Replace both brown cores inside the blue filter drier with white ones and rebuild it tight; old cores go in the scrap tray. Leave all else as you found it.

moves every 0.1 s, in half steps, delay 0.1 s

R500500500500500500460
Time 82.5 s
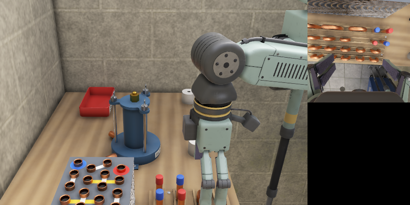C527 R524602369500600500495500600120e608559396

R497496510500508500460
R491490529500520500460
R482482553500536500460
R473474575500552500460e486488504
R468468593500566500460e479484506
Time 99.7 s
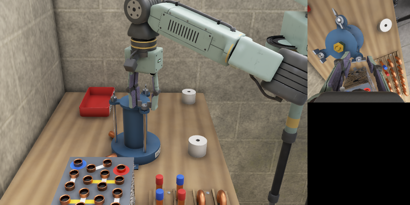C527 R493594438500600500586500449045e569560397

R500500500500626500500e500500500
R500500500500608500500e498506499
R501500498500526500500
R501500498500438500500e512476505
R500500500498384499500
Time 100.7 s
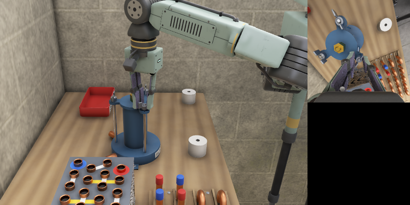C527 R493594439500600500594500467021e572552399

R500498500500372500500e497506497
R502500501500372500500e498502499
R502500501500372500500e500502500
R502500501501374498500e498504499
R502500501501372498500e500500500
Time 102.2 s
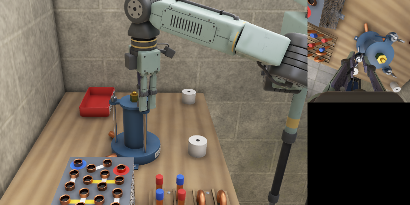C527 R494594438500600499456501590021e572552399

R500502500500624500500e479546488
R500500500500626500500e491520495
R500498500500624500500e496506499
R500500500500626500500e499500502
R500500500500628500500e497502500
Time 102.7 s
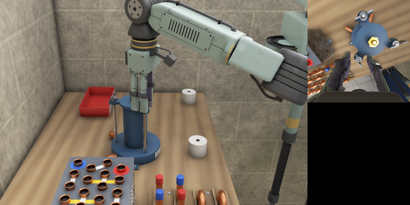C527 R493594438500600500552500586045e569560397

R500500500500628500500e503492503
R500500500500626500500e497500500
R500500500500628500500e502496501
R500500500500628500500e498506499
R501500498499626502475e502496501
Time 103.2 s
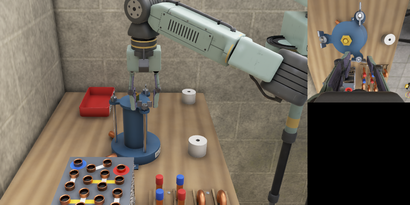C527 R493594439500600501600500490045e569560397

R500500500500626500500e498504499
R500500500500624500500e502494501
R500502500500628500500e496506499
R500500500500612500500e498504499
R500500500500526500500e506488502
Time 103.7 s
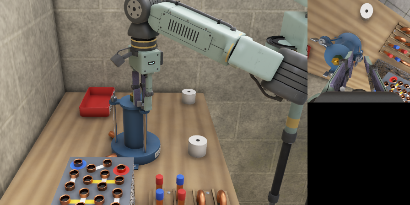C527 R493594438500600500534500406025e569560397

R500500500500436500500e516464509
R500498500500384500500
R500498500500372500500e521456512
R500498497500372500500e510478506
R501500498500374500500
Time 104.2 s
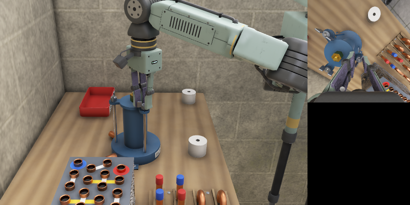C527 R493594439500600500571500430021e572553399

R501500498500372500500e500500500
R501500498498374499500e500502500
R501500498500372500500e498510496
R501500498500372500500
R500500500500374500500e498502499
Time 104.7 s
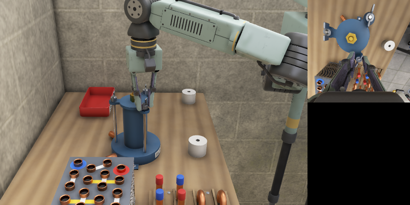C527 R493594438500600500594500533021e572552399

R502500501500374500500e497502500
R502500501500372500500e497506497
R502500501500374500500e498502499
R500500503500372500500e499498502
R500500503500390500525e497510497
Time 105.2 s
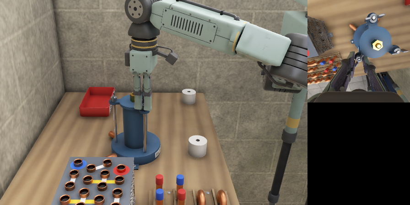C527 R493594438500600499512501599021e572552399

R499500502501472498500
R499500502503564500500
R498500499500616500500e483542489
R500500500500628500500e494518495
R500500500500626500500e496506499
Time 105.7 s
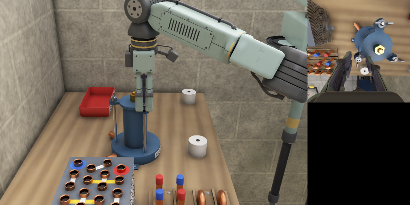C527 R493594438500600500510500599043e569559397

R500500500500624500500e502496501
R500500500500628500500e498504499
R500500500500626500500e502496501
R500500500500628500500e498504499
R501500498500628500500e502496501
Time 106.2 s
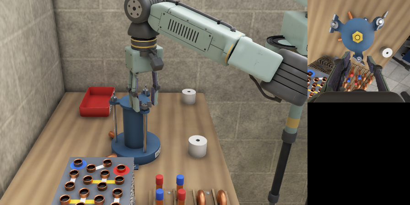C527 R493594439500600500594500535046e569560397

R500500500500626500500e498504499
R500500500500626500460e503498500
R500500500500628500460e496508499
R500500500500626500460e503498500
R500500500500626500461e498504499
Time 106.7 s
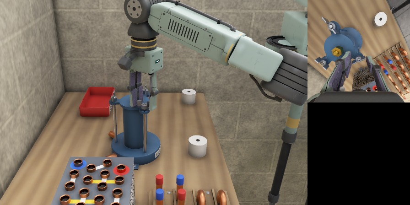C527 R493594438500600500572500430039e569560397

R500500500500610500500e507490501
R501500498500528500500e512476505
R500498500500440500500
R502498501500390500500
R500498500500380500500
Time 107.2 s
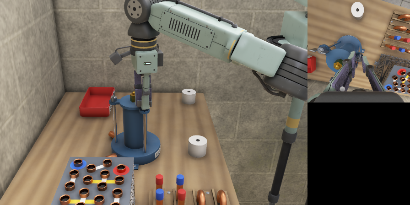C527 R493594438500600500532500405015e570557398

R500498500500382500500
R500496500500382500500e505482507
R500496500500382500500e505490504
R500496500500382500500e499500502
R500496500500380500500e497496503
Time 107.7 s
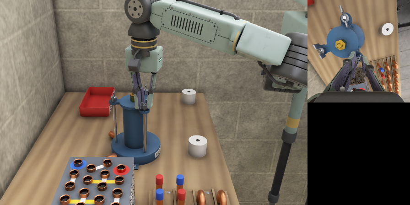C527 R493594438500600500598500480015e573552399

R499496502500378500500e496504499
R500496500500380500500
R500498500500388500500e497508497
R500500500500428500500
R500500500500472500500
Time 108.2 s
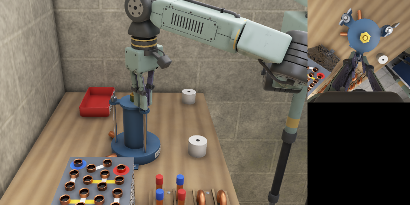C527 R493593438500600500566500575015e573552399

R500500500
hold
R500498500
R500480500
R500460506
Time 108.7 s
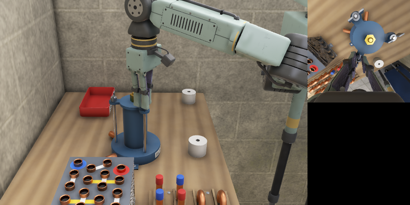C527 R493593438500600500556500583015e572552399

R504452520500496500500e487486512
R507456538500492500500e475498511
R511472570500488500500
R516488595501484498500
R518498605498480499500
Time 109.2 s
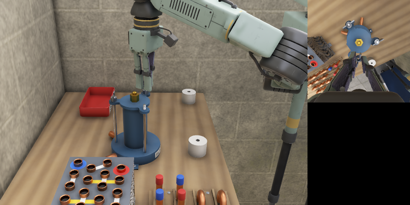C527 R495583449500600500551500586015e568550402

R518502596500482500500
R513504571501486498500e466504516
R508502546503492500500e472512508
R504504532503494500500e481508507
R507506532500494500500
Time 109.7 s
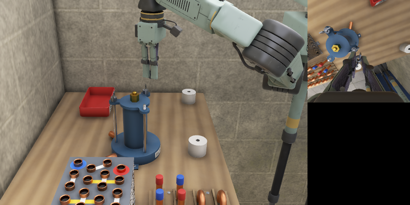C527 R498584468500600500540500592015e561548407

R510516547500490500500
R511532567500488500500e465508517
R514558585500484500500e448526518
R515582591500484500500e441534520
R516596590503484500500e434550522
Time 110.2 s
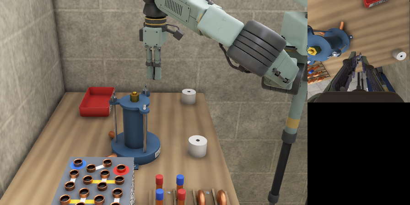C527 R501593484500600499530501595015e553549411

R514600583503484500500e438550524
R515604581502484501500e443538533
R514602580500484500500e447524541
R515598578502486501500e448522545
R511590567502488501500e452524544
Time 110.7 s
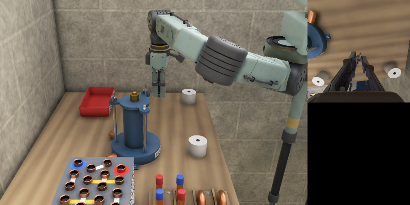C527 R505619505501600499516501599015e537559419

R508570549502492501500e464522533
R504550529502494501500e478518520
R501526511e491510508
Re499504502
R500500500
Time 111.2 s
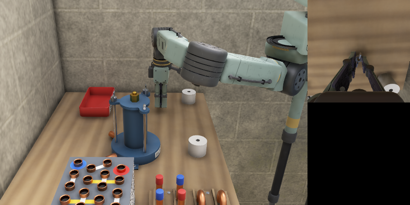C527 R507633514500600500511500599015e529564427

hold
R500500500
R500508500
R500516500
R500520500
R500518500
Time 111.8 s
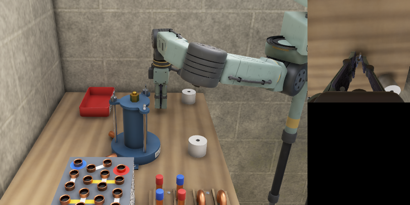C527 R507634514500600500511500599015e529565427

R500512500
hold
hold
hold
R500500500500500500519
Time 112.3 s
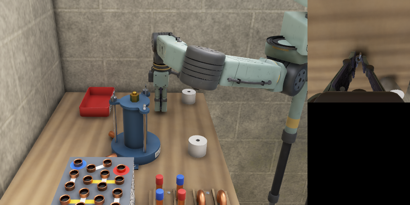C527 R507637514500600500511500599015e528566427

hold
hold
hold
hold
hold
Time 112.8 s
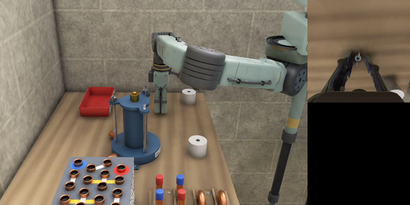C527 R507637514500600500511500599034e528566427

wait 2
R500478497
R496454492498504499497
R485432477500516500500e520474486
R475420458500528500500e529476475
R464418438500542500500e535488462
R455416423500552497500e535498459
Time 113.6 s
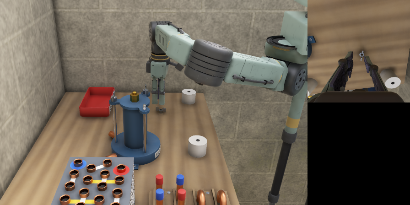C527 R504624510500600500520500598031e532562424

R451416416498558499500e532502462
R452416415500558500500e527500471
R453418416500558500500e524498478
R450416413498560499500e519496484
R449422412497560500500e518484491
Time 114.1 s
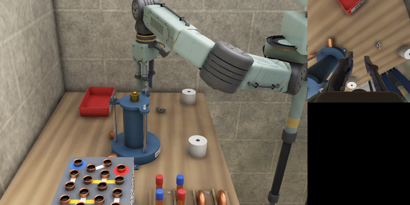C527 R492602489500600501564499577031e540561415

R446428409499562502500e522466495
R444442402499566502500e518480494
R442458398500570500500e512488495
R447480408500564500500e507490498
R455492420497554500500e504494498
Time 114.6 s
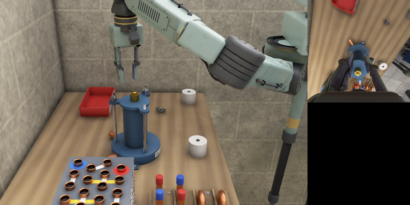C527 R479586465501600501595499530031e545558413

R467504440497540503500e500506497
R477510465499526502500e501510496
R489510482e500508497
R497504495499504502500
hold
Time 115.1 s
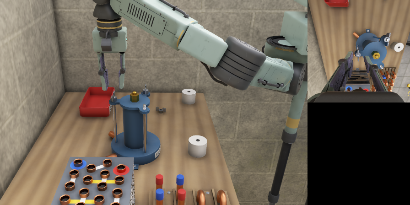C527 R471586452501600500600499499031e545558412

hold
R499518502500504500500
R499536502500508500490
R500546500e509506489
R500542500500494500500e515490492
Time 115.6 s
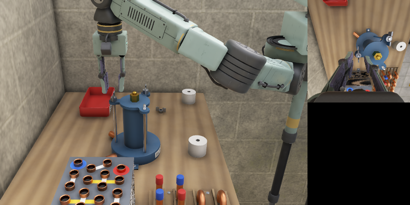C527 R471589452500600500600500496031e545560411

R500522500500454500500e515480497
R500510500500412500500e512478502
R500500500500390500500e505484504
R500498500500386500500
R500498500500384500500
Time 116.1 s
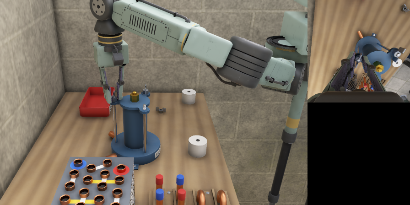C527 R471595452500600500590500544021e548557411

R503500500500384500500e510472506
R503500503500384500500
R502498501500382500500
R502498501500384500500e502498501
R500498500500400500524e496508499
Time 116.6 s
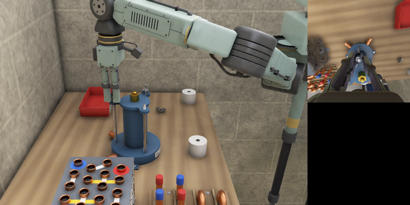C527 R471595451500600500508500600021e550551412

R499500502500480500500
R499500502500566500500
R500502500500616500500e488530492
R500502500500626500500
R500500500500626500500e490524497
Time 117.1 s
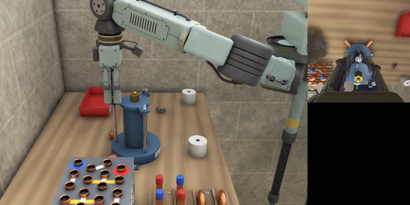C527 R471595452500600500512500599044e548556411

R500500500500628500500
R500500500500626500500e491518498
R500500500498626499500e499498502
R500500500500624500500e502494501
R500500500500628500500e500502500
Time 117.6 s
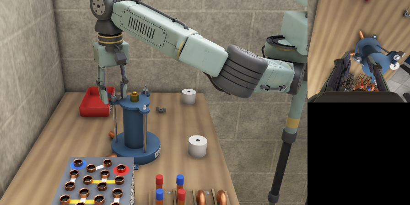C527 R471595452500600500594500533045e546561410

R501500498501626498500e503496500
R500500500500624500475e500500500
R500498500500626500500e500500500
R500500500500628500500e500498500
R500500500500626500500e501502498
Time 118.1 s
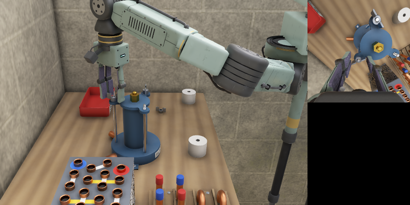C527 R471595452500600500571500429040e546561410

R500500500500612500500
R501500498500530500500e497506500
R500500500500436500500e507486501
R500500500500384500500
R501500498500374500500e510472503
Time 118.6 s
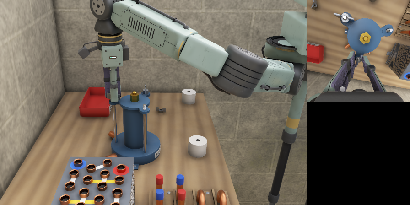C527 R471595452500600500533500405021e546561410

R500500497500370500500
R501500498498372499500
R501500498498374499500
R501500498500374500500e510474506
R501500498500374500500
